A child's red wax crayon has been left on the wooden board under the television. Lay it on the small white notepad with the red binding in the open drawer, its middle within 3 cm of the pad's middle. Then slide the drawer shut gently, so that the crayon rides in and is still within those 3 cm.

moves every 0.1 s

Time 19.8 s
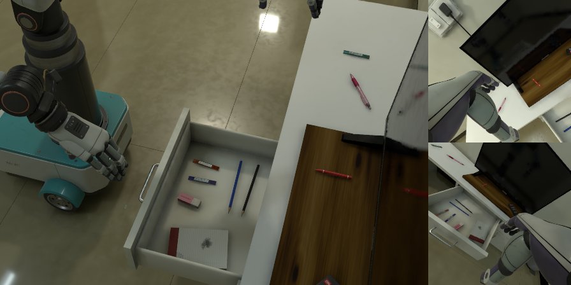C551 R442713412500600500596500473093t515490622i521603619m504605623r487605619l472601598e336660421 L542670481500600500404500527093t515510622i521397619m504395623r487394619l472398598e512647567

hold
Rm500499500
Ri498500500m500485501r500493502l500498501
Ri496500500m500461494r500464501l501481507
Ri495500500m501443477r501442485l504457503
Rm502450466r503440464l509440482
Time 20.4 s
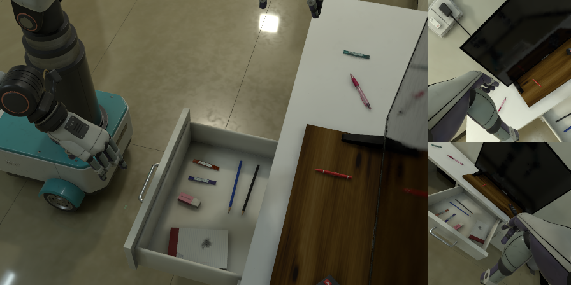C551 R442713412500600500596500473074t515490622i517603619m505555610r487557614l474569605e336660421 L542670481500600500404500527093t515510622i521397619m504395623r487394619l472398598e512647567

Rm502472471r504463462l509453467
Rr503485473
Rm501497494l502495488
Rr500499495l502499498
Rl501499498e500508505
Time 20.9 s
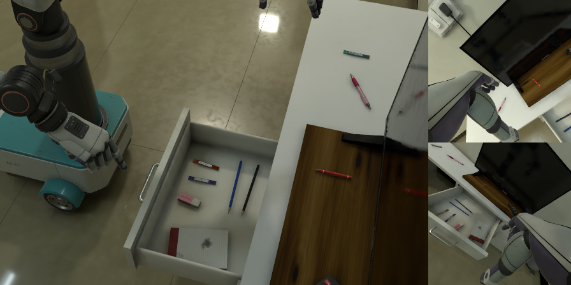C551 R442713412500600500596500473065t515490622i516603619m507536587r491532580l481533574e336660421 L542670481500600500404500527093t515510622i521397619m504395623r487394619l472398598e512647567

Re501519512
Rr500500498e502526517
Rl501500498e503529520
Rt500502500i500499500e506528519
R505499501500498500500t500505500i499496501
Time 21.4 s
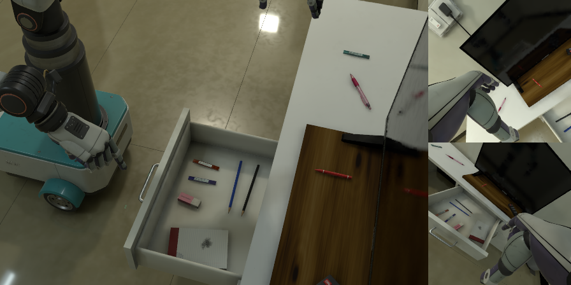C551 R442713412500600500596500474063t515491622i516602619m507536587r491532578l481532571e338674430 L542670481500600500404500527093t515510622i521397619m504395623r487394619l472398598e512647567

R513498502500496500500t500508500i499493502e512508490
R525497504499492500500t500510500i500491503
R537497507499487500500t500510499i500491501
R546496508499484499500t500510494i500492498
R550496509499483499500t500511488i500492492
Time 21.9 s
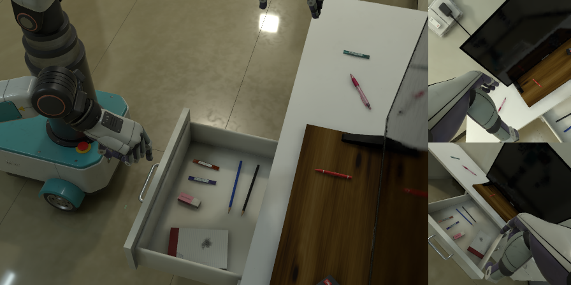C551 R461712415500600498600499495041t515507618i515589620m507536587r491532578l481532571e352675414 L542670481500600500404500527093t515510622i521397619m504395623r487394619l472398598e512647567

R551495509499483499500t500509487i500491487
R551495509499483499500t501509490i501490487
R548495508500484499500t501509493i501490491e552494473
R545496507500485499500t502510496i502490496e549509488
R546496508500484498500t501510498i501491499e550519498
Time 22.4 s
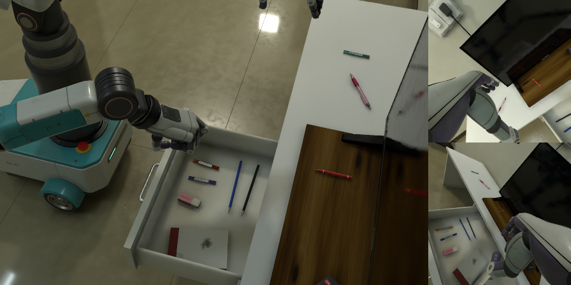C551 R487710419501600497597500525017t517522605i517573605m507536587r491532578l481532571e382672397 L542670481500600500404500527093t515510622i521397619m504395623r487394619l472398598e512647567

R549496509500483498500t501508499i501495500e555521503
R552495509499483498500t500502500i500495500e559519506
R553495510499483498500i500496500
R552495510499482499500t500500499
R552495510499482499500t500503499
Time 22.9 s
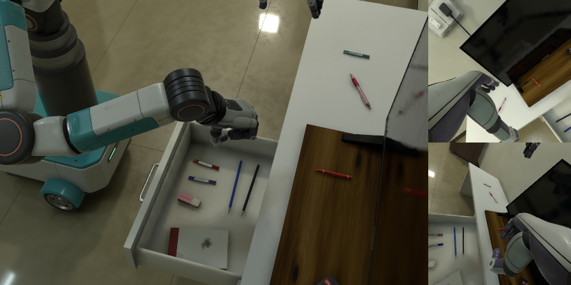C551 R515708424503600496583500555009t517527604i518566605m507536587r491532578l481532571e413680400 L542670481500600500404500527093t515510622i521397619m504395623r487394619l472398598e512647567

R552495510499482498500t500501499i500498499
R552495510499483498500t500504499i501494497m500499497r500499497l501499498
R552495509499483499500t500502501i500499500m499500500r500499500l501500500
R552495509499483499500t500502500i500498500m499500500r500500499l501500500
R549495509499484499500t500500501i499503501r500500501l501501501
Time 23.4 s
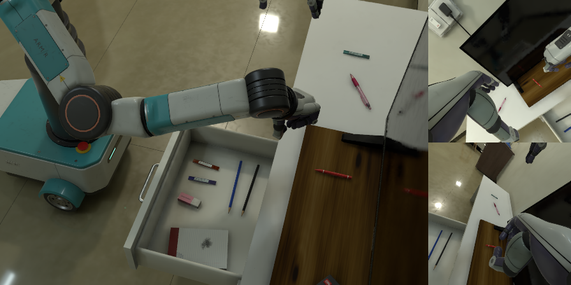C551 R544706429506600496561500579004t517531604i518563605m506536586r491531577l482532570e447675412 L542670481500600500404500527093t515510622i521397619m504395623r487394619l472398598e512647567

R545496508499485499500
R537496507499488498500
R524497505499492499500i500501500
R513498502499495499500
L499499500
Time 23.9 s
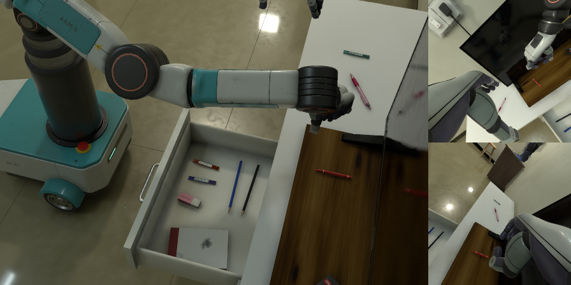C551 R558705432508600496546500589005t517530604i518565605m506536586r491531578l482533570e468662425 L542670481500600500404500527093t515510622i521397619m504395623r487394619l472398598e512647567

hold
hold
hold
R500502500 L500501500
R500508500e501510501 L500506500e500516497
R500515501500500501500e501521501 L500514500e500531494
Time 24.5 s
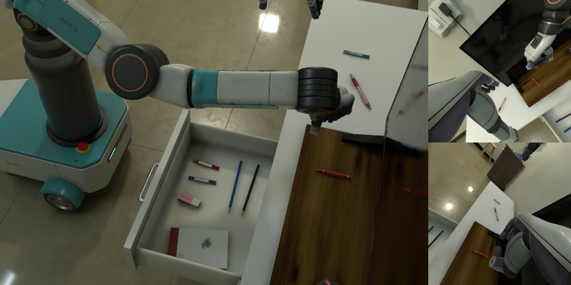C551 R558706432508600496546500589005t517530604i518565605m506536586r491531578l482533570e468663425 L542671481500600500404500527093t515510622i521397619m504395623r487394619l472398598e512650566

R500522500e501530499 L501521500500500501500e502538493
R500524500e501533497 L501524500e502540493
R500527500e500534498 L500527500e501542493
R500525500e500532497 L499525500e502537494
R499521500e500530496 L499521500e503532494
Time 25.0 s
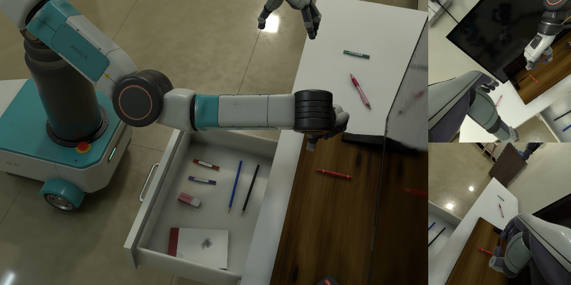C551 R558721432507600496546500589005t517530604i518565605m506536586r491531578l482533570e468681424 L542685481499600500404499527093t515510622i521397619m504395623r487394619l472398598e512672563

R499519500e500529496 L499520500e503530494
R500519500e501528496 L500519500e504529494
R500519500e501528495 L500518500e504529494
R500518500e501528495 L500518500e504529493
R500519500e501528496 L500520501e504530493
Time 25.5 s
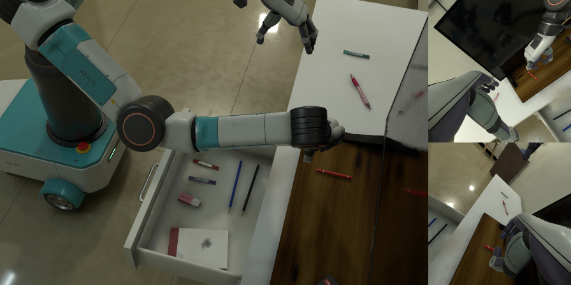C551 R558731432507600496546500589005t517530604i518565605m506536586r491531578l482533570e468696422 L542696481499600500404499527093t515510622i521397619m504395623r487394619l472398598e514688560

R500520500e501528496 L499520501e503531493
R499518500e501527496 L499518500e504529492
R499517500e501527496 L499518500e504528492
R500517500e501527496 L500518500e506525495
R500516500e502526495 L500517500e510519498
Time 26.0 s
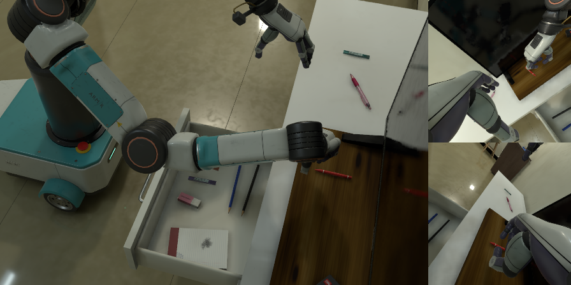C551 R558742432507600496546500589005t517530604i518565605m506536586r491531578l482533570e469712419 L542707481499600500404499527093t515510622i521397619m504395623r487394619l472398598e517704557

R500511500e502525494 L499511500e513512499
R500505500e501517495 L499505501e510506500
R500499500500500499500 L499500501500500499500e505500501
hold
hold
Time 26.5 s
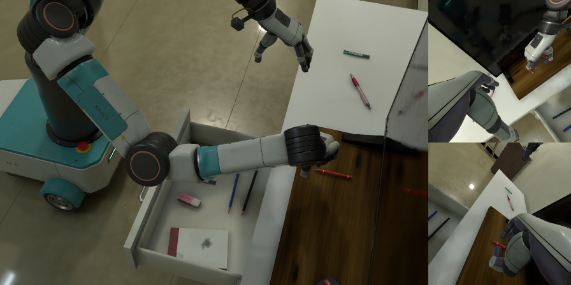C551 R558744432508600496546500589005t517530604i518565605m506536586r491531578l482533570e470719417 L542709481501600500404501527093t515510622i521397619m504395623r487394619l472398598e521707557

hold
hold
R504503501 L499500500
R511506502
R520510504500499501500
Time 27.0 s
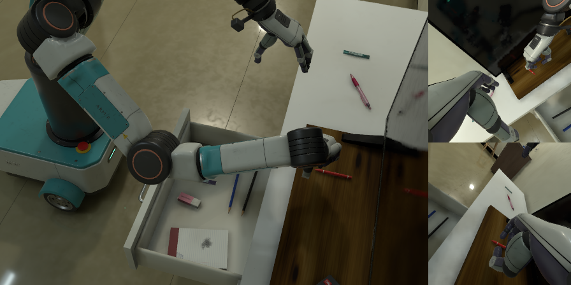C551 R560746432508600496546500589005t517530604i518565605m506536586r491531578l482533570e471718419 L542710481500600500404500527093t515510622i521397619m504395623r487394619l472398598e521707557

R526513505500498501500
R529514505
R529513505500499500500
R523510504500499500500
R514507503500499500500
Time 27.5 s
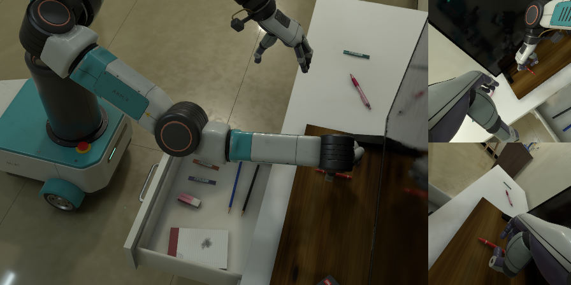C551 R575753435506600497544500590005t517530604i518565605m506536586r491531578l482533570e486705429 L542710481500600500404500527093t515510622i521397619m504395623r487394619l472398598e521707557

R506503501
hold
hold
hold
R500505500
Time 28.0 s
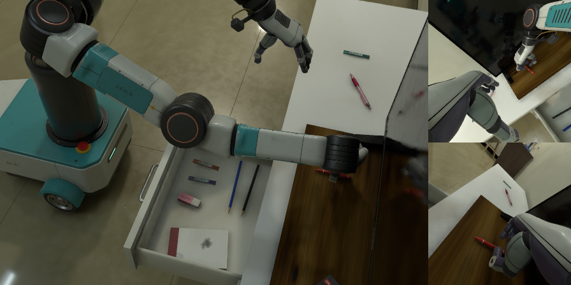C551 R576754435506600497543500590005t517530604i518565605m506536586r491531578l482533570e488703431 L542710481500600500404500527093t515510622i521397619m504395623r487394619l472398598e521707557

R499510500
R498512501
R498512500
R499510500
R500507501
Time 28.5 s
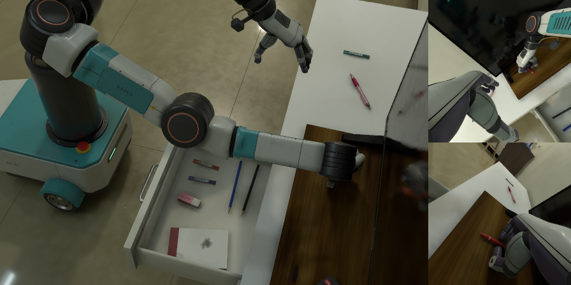C551 R576760435506600497543500590005t517530604i518565605m506536586r491531578l482533570e488704432 L542710481500600500404500527093t515510622i521397619m504395623r487394619l472398598e521707557

R500504501
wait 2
Ri499502502
R499502500t500499499
Rt500504500i500498501
R499501499t500505500i500496501
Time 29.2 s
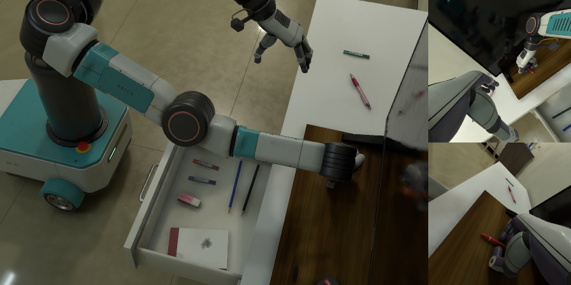C551 R576760436507600498543499590003t517532604i518563604m506536586r491531578l482533570e489704432 L542710481500600500404500527093t515510622i521397619m504395623r487394619l472398598e521707557

Ri500496500
R499502499499500500500t500503500i500496500
Ri500496500
R499501499t500502500i500496500
Rt501502500i501496499
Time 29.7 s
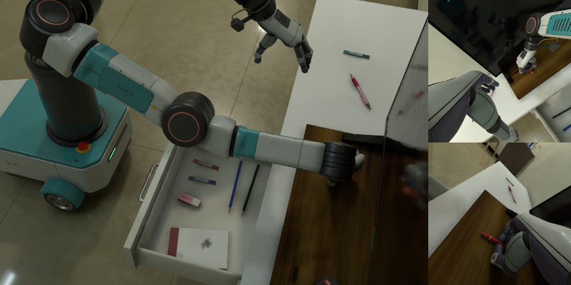C551 R576761435507600497543500590000t517537604i519557604m506536586r491531578l482533570e489704432 L542710481500600500404500527093t515510622i521397619m504395623r487394619l472398598e521707557

Rt501503500i501496499
Rt500502500i500499500
R499501500t500500499i500498499r500500499
Rt500502498i500497498m501499496r500499496l501499497
Rm501498496l501499496
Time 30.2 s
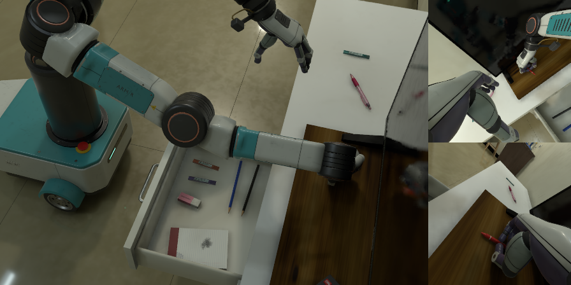C551 R576761435507600497543500590000t517538604i519556603m506536585r491531577l482532569e488704432 L542710481500600500404500527093t515510622i521397619m504395623r487394619l472398598e521707557

Rt501504498i501496498m501498496r500499496
R499501500m500498496r500499496l501499496
Rm500498496r500499496l501499496
Rm500499496r500499496
R500501500m500500497r500499496l501500498
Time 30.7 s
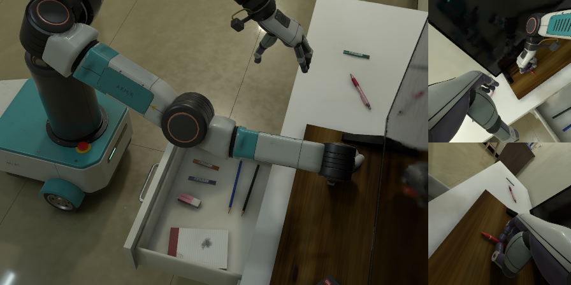C551 R576761435506600497543500590000t518538603i520555603m507533578r492529571l483530563e488704432 L542710481500600500404500527093t515510622i521397619m504395623r487394619l472398598e521707557

hold
Rm500500498r500500497
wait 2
R500496500
R498492500
R493485498
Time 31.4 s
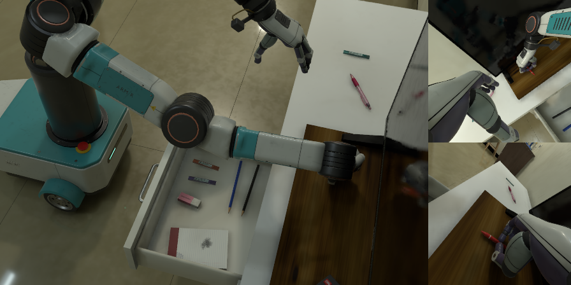C551 R576759435506600497543500590000t518539603i520555603m507533576r492529569l483531561e488705432 L542710481500600500404500527093t515510622i521397619m504395623r487394619l472398598e521707557

R486480495t500504498i500495498m500500498r500500497l501500499
R476479490t500505498m500500497r500500496l501500498
R467483487501499501500
R458491484501498502500i501495497m500500497r500500496l500500498
R453496483501497502500
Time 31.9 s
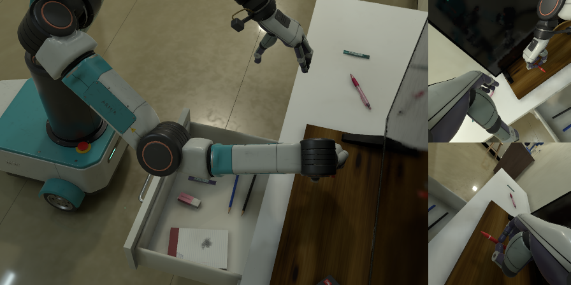C551 R561751429506600497542500591000t518538604i519554603m507533573r492529566l483531558e474716420 L542710481500600500404500527093t515510622i521397619m504395623r487394619l472398598e521707557

R451500481
R451500481501498502500
R451500481501497502500
R451499481502497502500
R451500481502498502500
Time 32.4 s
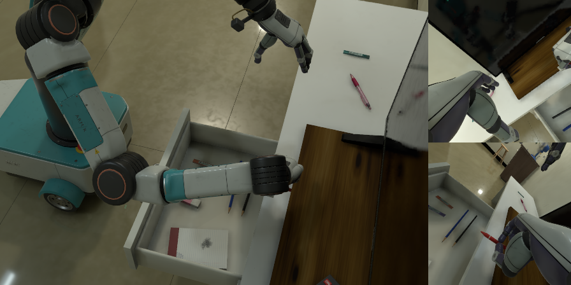C551 R535751419504600498538500593000t518538604i519554603m507533571r492529565l483531557e451725408 L542710481500600500404500527093t515510622i521397619m504395623r487394619l472398598e521707557

R452500481501498502500
R452500481501498502500t501506497m500500499r500500498l501500500
R452500481501498502500
R453504482501498502500
R457510483501498502500
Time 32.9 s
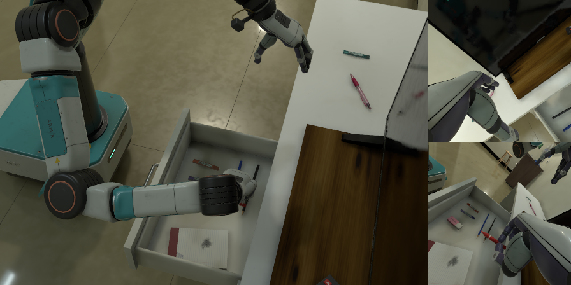C551 R508751409502600499535500594000t518538604i519554603m507533570r493529564l483530557e428726400 L542710481500600500404500527093t515510622i521397619m504395623r487394619l472398598e521707557

R465521486501498502500
R473529489
R482534493
R490535496
R494536499 L499499501
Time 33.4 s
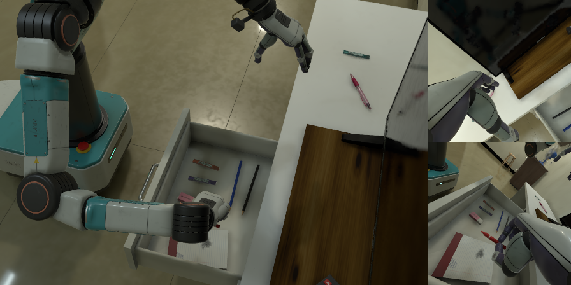C551 R496767404500600500533500594000t518539604i519554603m507533570r493529564l483530557e415728400 L542710482500600500404500527093t515510622i521397619m504395623r487394619l472398598e521707557

R496537499 L500499499
R497536498500500500500 L500499498
R497533498
R497525499
R498516500
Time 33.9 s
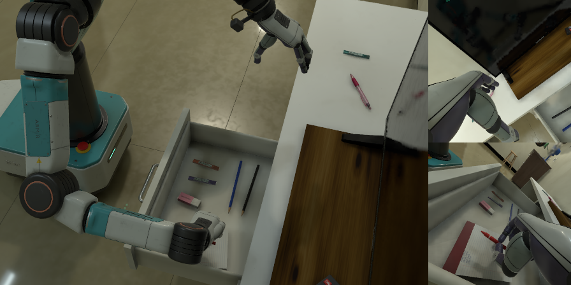C551 R494784403500600500533500594000t518539604i519554603m507533570r493529564l483530557e414732405 L541710481500600500404500527093t515510622i521397619m504395623r487394619l472398598e520707557

R500508501 L501500501
R501502501 L500500501
R502499500 L500500501
hold
R500500501
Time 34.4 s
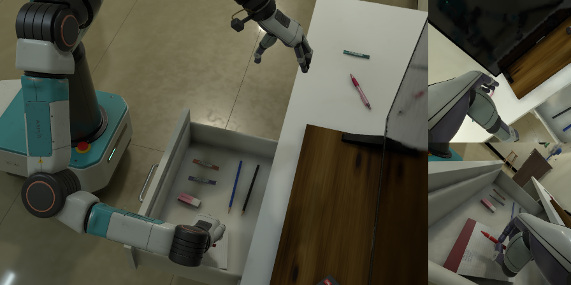C551 R494787403500600500533500595000t518539604i519554603m507533570r493529564l483530557e415733405 L542710481500600500404500527093t515510622i521397619m504395623r487394619l472398598e520707557

R500504501 L500499500
R500508500
R500510500 L499499500
R500510500 L499499500
R500509500
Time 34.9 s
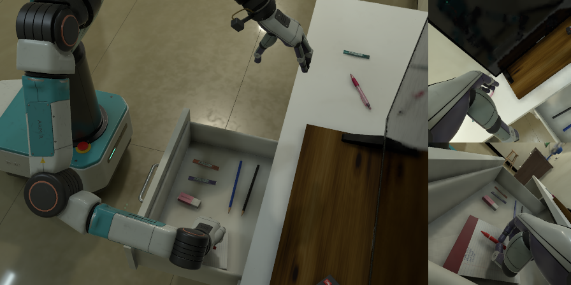C551 R494792403500600500533500595000t518539604i519554603m507533570r493529564l483530557e416734406 L542710481500600500404500527093t515510622i521397619m504395623r487394619l472398598e520707557

R500506500t500504498i501497498
R500503500t500501499i500499499r500500499
Rt500499500i500501500r500500501
Rr499500500
Rt500499500r500500499
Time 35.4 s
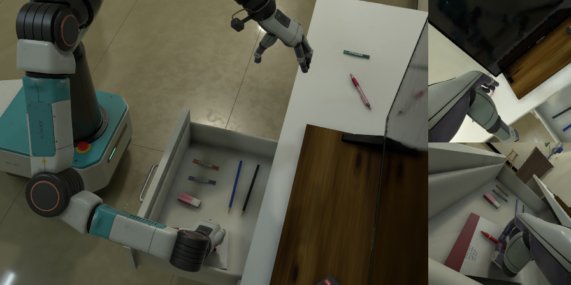C551 R494794403500600500533500594000t518538604i519555603m507533570r493529565l483530557e416735407 L542710481500600500404500527093t515510622i521397619m504395623r487394619l472398598e520707557

Rt500498501i500501501r500500499
Rt500496501i499503501
Rt500492500i498509502m500500504r500500503l500500502
Rt500494500m500501506r499499505l500500505
Rt500497500i499506501m499502511r499501508l499501510
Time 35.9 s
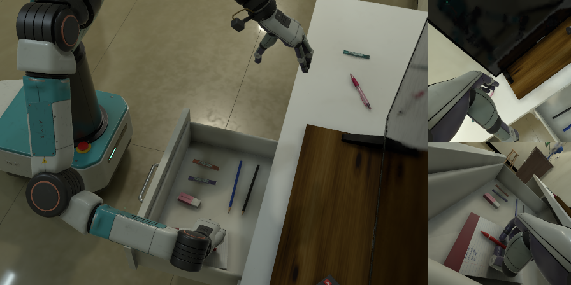C551 R494794403500600500533500594000t518532604i519560604m507533573r493528566l483530558e416735407 L542710481500600500404500527093t515510622i521397619m504395623r487394619l472398598e521707557

Rt500501500m499502507l499501507
Rt500502500m500503505r500501504l500501504
Rm500501503r500501503l500501502
Rm500501503r500501503l500501502
Rl500501502
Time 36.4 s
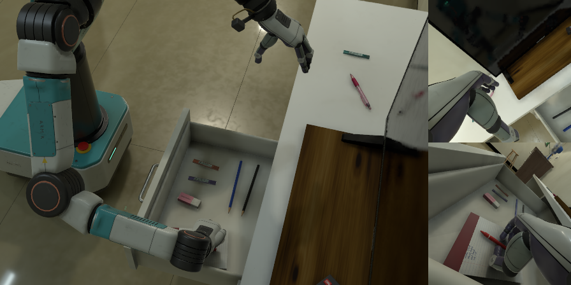C551 R494794403500600500533500594003t518532604i518564604m506536583r492530575l482532567e416735407 L542710481500600500404500527093t515510622i521397619m504395623r487394619l472398598e521707557

R499498501m500501502r499501503l500501504
R499494501m500501502
R499486501500500499500i500499500
R497474501500502498500m500500502
R493463502500504497500
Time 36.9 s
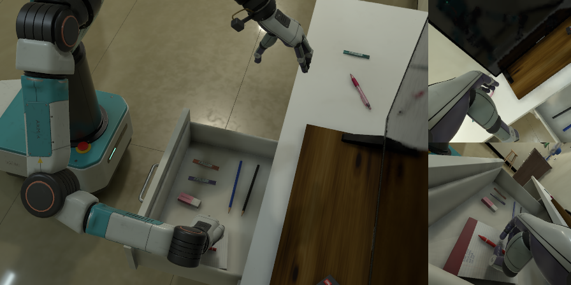C551 R493788404501600500534500594003t518532604i518564605m507537585r491531579l482533570e413733405 L542710481500600500404500527093t515510622i521397619m504395623r487394619l472398598e521707557

R489454503500505495500
R484451504501507493500e466492497
R475454507502509492500e456495506
R465461510502511490500e446498516 L499499499
R456474512502513489500e438504533 L500499498
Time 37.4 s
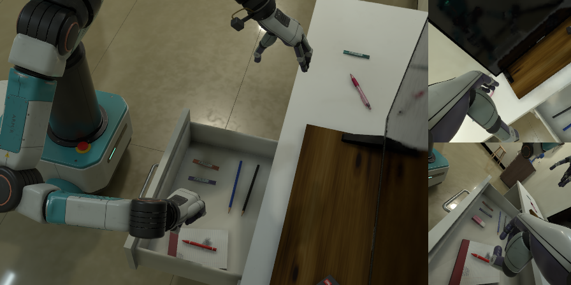C551 R483763407516599500547493588003t518532604i518564605m507536586r491531579l482533570e392729407 L541710481500600500404500527093t515510622i521397619m504395623r487394619l472398598e520707557

R450488513502514488500
R447496514501514488500
R446500514501514488500
R447504514501514488500
R451510514501514489500
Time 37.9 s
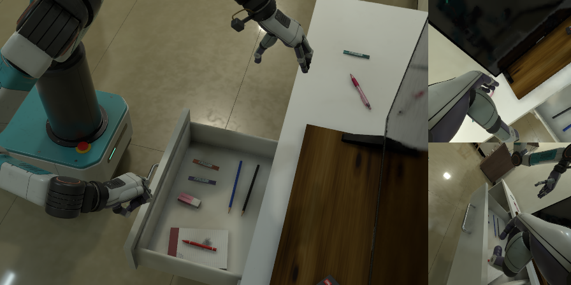C551 R456760414538593495565477573003t518532604i518564605m507536586r491531579l482533570e360732441 L542710481500600500404500527093t515510622i521397619m504395623r487394619l472398598e520707557

R464522511501513490500
R478534507501511490500e489495548
R491540503501509492500e492493523
R499540500501507494500e495496507
R503540499501507494500e499499500
